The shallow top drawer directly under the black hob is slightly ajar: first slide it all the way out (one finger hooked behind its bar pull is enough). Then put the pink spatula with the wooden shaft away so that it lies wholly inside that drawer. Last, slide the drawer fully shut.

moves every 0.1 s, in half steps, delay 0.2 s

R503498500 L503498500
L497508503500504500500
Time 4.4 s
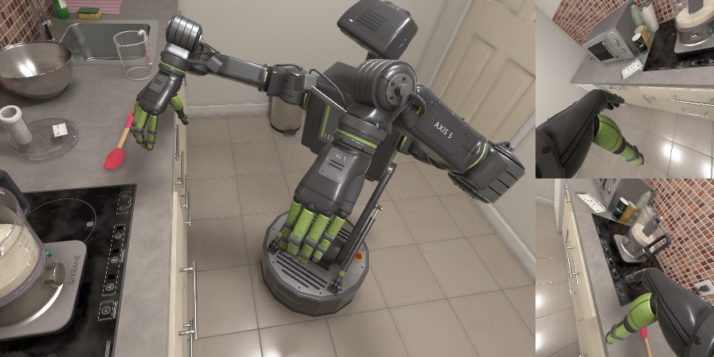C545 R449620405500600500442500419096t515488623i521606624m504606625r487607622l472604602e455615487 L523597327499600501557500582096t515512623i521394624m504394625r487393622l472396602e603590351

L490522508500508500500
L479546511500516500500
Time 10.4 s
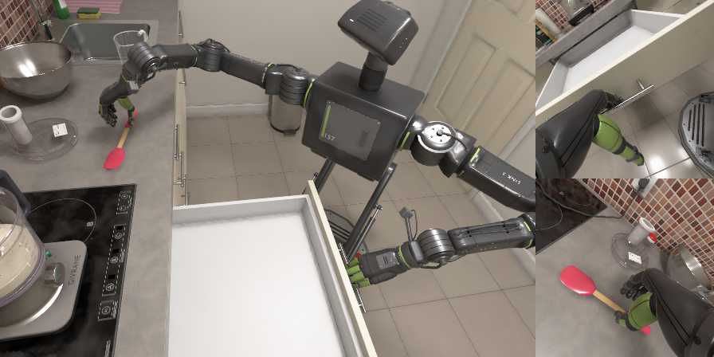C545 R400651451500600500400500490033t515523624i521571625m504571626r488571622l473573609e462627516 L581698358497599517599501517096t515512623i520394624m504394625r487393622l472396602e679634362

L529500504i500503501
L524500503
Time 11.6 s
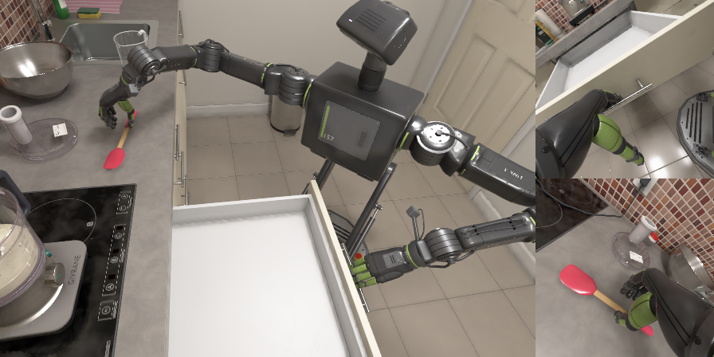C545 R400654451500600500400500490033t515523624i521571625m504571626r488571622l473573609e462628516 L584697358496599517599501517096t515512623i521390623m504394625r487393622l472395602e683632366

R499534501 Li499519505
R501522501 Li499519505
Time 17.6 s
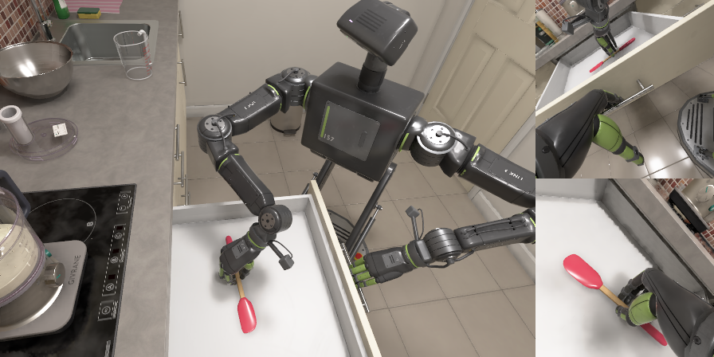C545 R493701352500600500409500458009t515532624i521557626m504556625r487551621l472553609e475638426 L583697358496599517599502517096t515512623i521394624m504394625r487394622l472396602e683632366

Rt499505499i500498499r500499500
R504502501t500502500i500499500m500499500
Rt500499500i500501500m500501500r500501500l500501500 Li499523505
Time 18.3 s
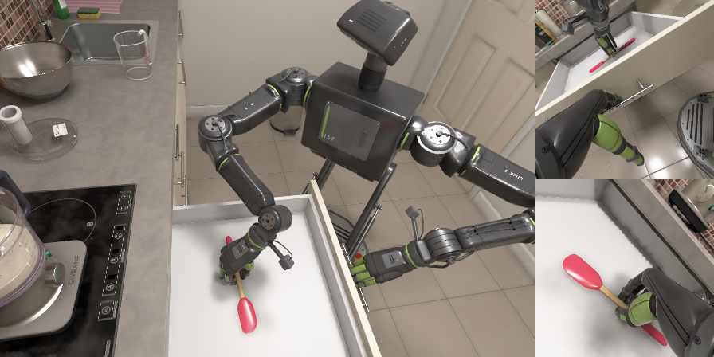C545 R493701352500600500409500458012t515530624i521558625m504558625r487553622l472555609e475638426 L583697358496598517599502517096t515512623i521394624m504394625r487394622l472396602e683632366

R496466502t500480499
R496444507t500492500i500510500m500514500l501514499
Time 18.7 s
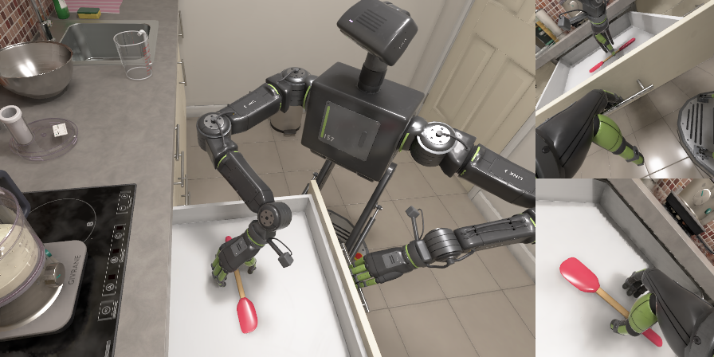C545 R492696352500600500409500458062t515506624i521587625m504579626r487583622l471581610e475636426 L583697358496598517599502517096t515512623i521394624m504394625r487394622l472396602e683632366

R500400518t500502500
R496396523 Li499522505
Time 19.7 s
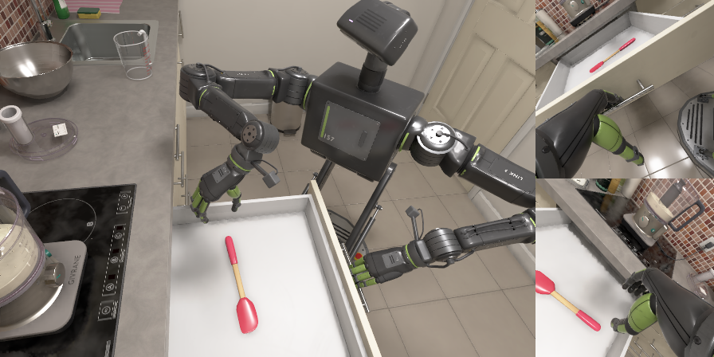C545 R480654374500600499409500458060t515509624i521585626m504585625r487585622l472587609e463612447 L583697358496598517599501517096t515512623i521394624m504394625r487394622l472396602e683632366

R442482585 L510444501
R441482587 L525442496494500497500i499513502
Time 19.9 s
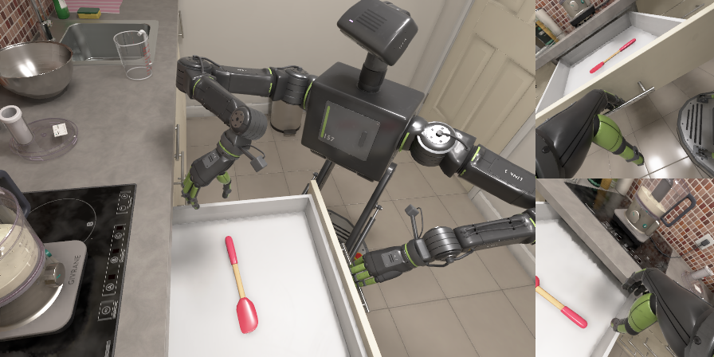C545 R474652383500600500409500458060t515509624i521585626m504585625r487585622l472587609e459612457 L583695358497598517599500517096t515512623i521400626m504394625r487394622l472396602e682633365

R441486587 L536454490486500498500i500499500
R438486584501500501500 L549482482479500497500i501484497
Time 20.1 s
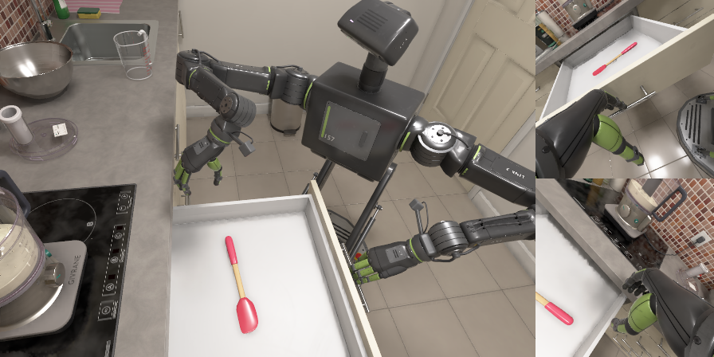C545 R468650392500600499409500458060t515509624i521585626m504585625r487585622l472587609e456613468 L584688358497599517599500517094t515512623i520413629m504394625r487394622l472396602e683631366

R436486585 L557516479474500496500i501481496
R440486581 L543548485483502495500i501485496
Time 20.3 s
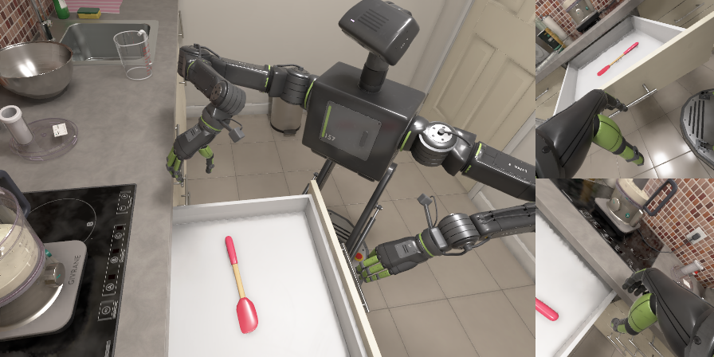C545 R461649402500600500409500458060t515509624i521585626m504585625r487585622l472587609e454615479 L589684356498599510599501517094t515512623i520414629m504394625r487394622l472396602e686629370

R449486572 L522566493
R462490552 L507560498500500500500i500494498
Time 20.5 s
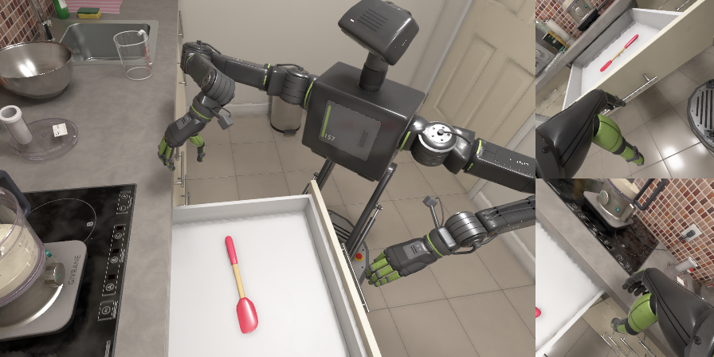C545 R454648411500600500409500458060t515509624i521585626m504585625r487585622l472587609e455617490 L595688354500600501599500517096t515512623i521401626m504394625r487394622l472396602e690627376

R475494534 L501542499
R487496518 L501520499
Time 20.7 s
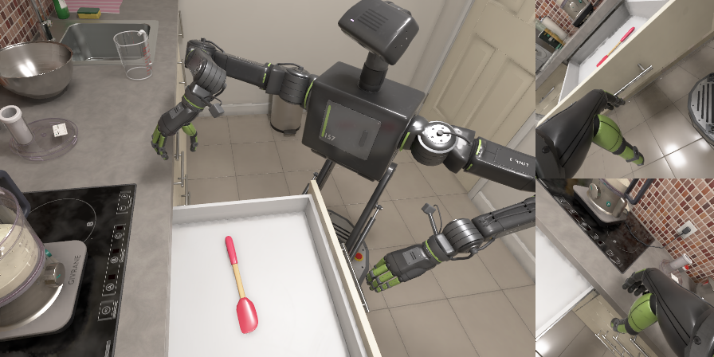C545 R449646418500600500409500458060t515509624i521585626m504585625r487585622l472587609e456619499 L597695353500600500599500516096t515512623i521398626m504394625r487394622l472396602e690626376

L500506500
hold
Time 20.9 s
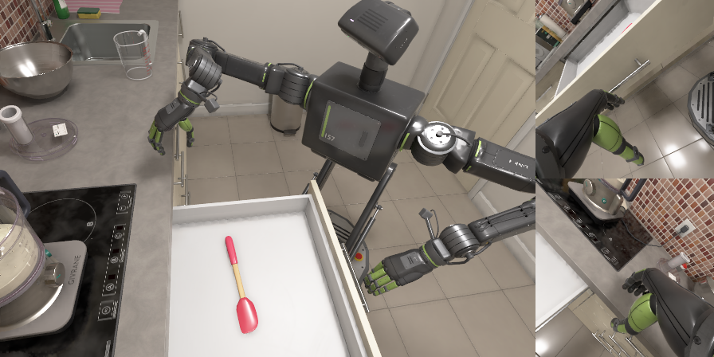C545 R447646421500600500409500458060t515509624i521585626m504585625r487585622l472587609e457621504 L597699353500600500599500517096t515512623i521396625m504394625r487394622l472396602e689627375

hold
hold
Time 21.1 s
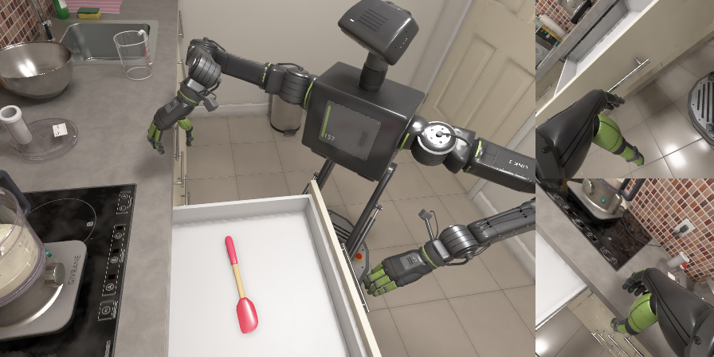C545 R447646421500600500409500458060t515509624i521585626m504585625r487585622l472587609e457621504 L597699353500600500599500517096t515512623i521396625m504394625r487394622l472396602e689627375

hold
L499498499
L497500497
hold
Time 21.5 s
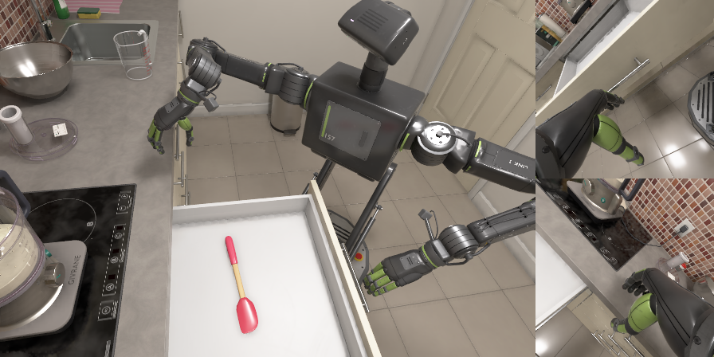C545 R447646421500600500409500458060t515509624i521585626m504585625r487585622l472587609e457621504 L597699353500600500599500517096t515512623i521396625m504394625r487394622l472396602e689627375

hold
hold
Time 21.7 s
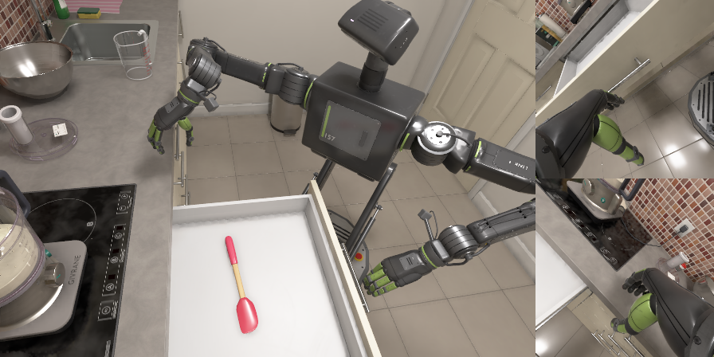C545 R447646421500600500409500458060t515509624i521585626m504585625r487585622l472587609e457621504 L596700353500600500599500517096t515512623i521396625m504394625r487394622l472396602e689627375

L487498499
L471498496
L460498494
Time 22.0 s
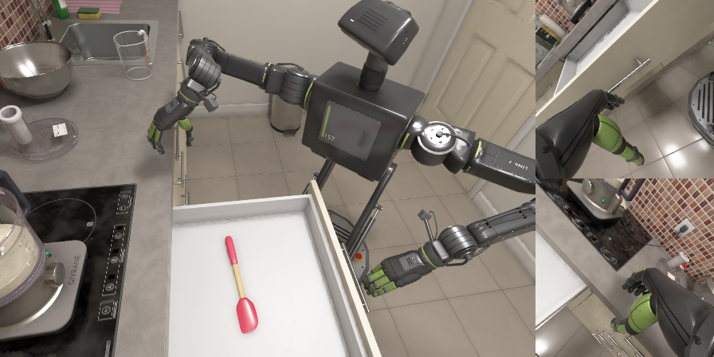C545 R447646421500600500409500458060t515509624i521585626m504585625r487585622l472587609e457621504 L596700353500600500599500517096t515512623i521396625m504394625r487394622l472396602e689627375

L453500493499500501500
L431502489499500504500m500494499
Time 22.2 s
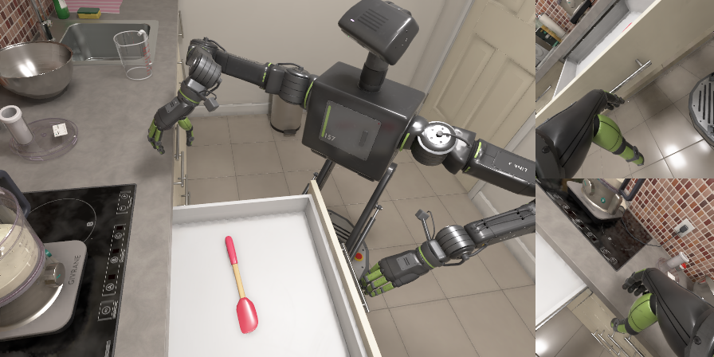C545 R447646421500600500409500458060t515509624i521585626m504585625r487585622l472587609e457621504 L593699353500600500599500517096t515512623i521396625m504394625r487394622l472396602e687629372

L411504485499500507500m500492498
L396504481499500507500m500490498e423538428
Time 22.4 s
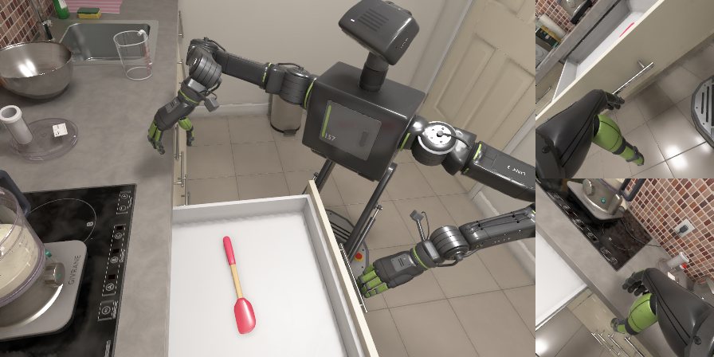C545 R447646421500600500409500458060t515509624i521585626m504585625r487585622l472587609e457621504 L589699352499600500599501517096t515512623i521396625m504400626r487394622l472396602e685631368

L389504480497502506500m500490498
L389502480497502506500m499490498
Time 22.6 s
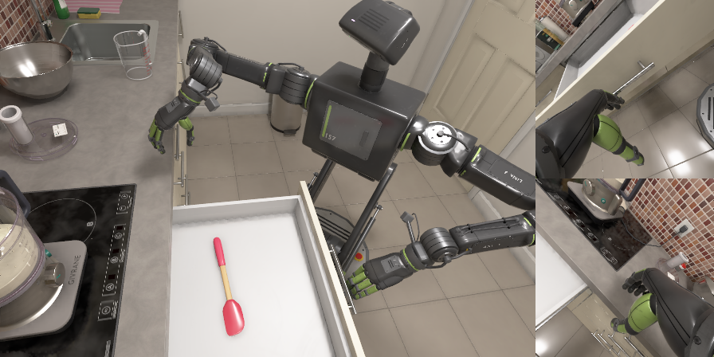C545 R447646421500600500409500458060t515509624i521585626m504585625r487585622l472587609e457621504 L578700350496600500598504517096t515512623i521396625m504399626r487394622l472396602e675637358

L390502482499500507500m499490497
L390502482499500507500
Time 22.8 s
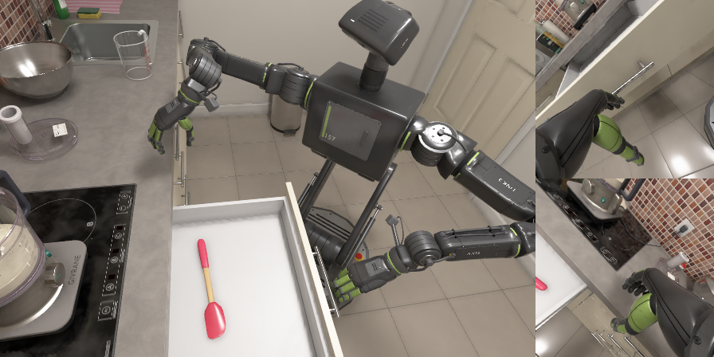C545 R447646421500600500409500458060t515509624i521585626m504585625r487585622l472587609e457621504 L569701348495600499598506517096t515512623i521396625m505397626r487394622l472396602e670639354

L390502482498500509500m499492497
L391500480498500509500m499492498
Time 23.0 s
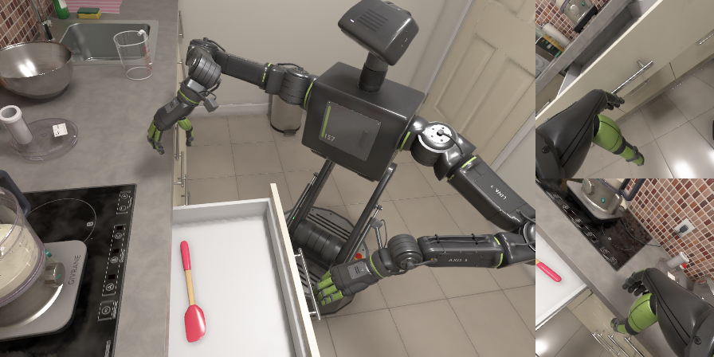C545 R447646421500600500409500458060t515509624i521585626m504585625r487585622l472587609e457621504 L555701346492600499598508517096t515512623i521396625m504395626r487394622l472396602e655644346

L393500482498500509500
L391500480498500509500e406516482
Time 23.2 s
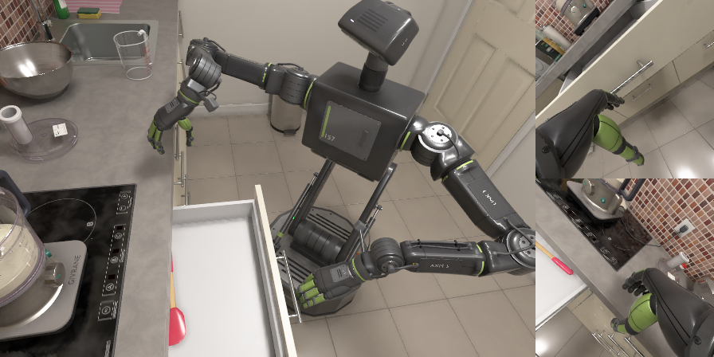C545 R447646421500600500409500458060t515509624i521585626m504585625r487585622l472587609e457621504 L546702345490599499598510517096t515512623i521396625m504394625r487394622l472396602e650646345

L391500480496500510500m499494498
L393500482496498510500
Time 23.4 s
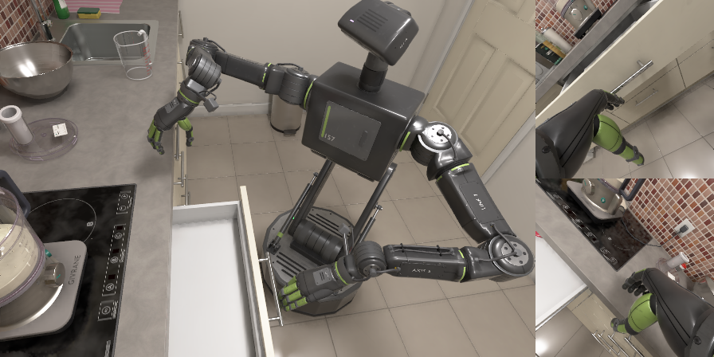C545 R447646421500600500409500458060t515509624i521585626m504585625r487585622l472587609e457621504 L532702342487599499598513516096t515512623i521396625m504393625r487394622l472396602e635650341

L393500482498498509500
L393498482499500507500
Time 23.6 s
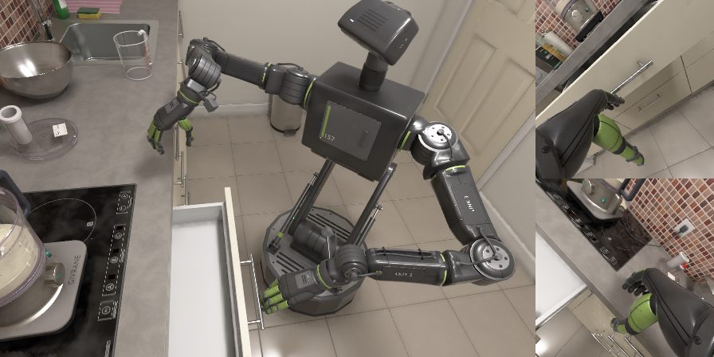C545 R447646421500600500409500458060t515509624i521585626m504585625r487585622l472587609e457621504 L523703341485599498597515516096t515512623i521396625m504393625r487394622l472396602e630650341

L396498481497500506500
L396498481
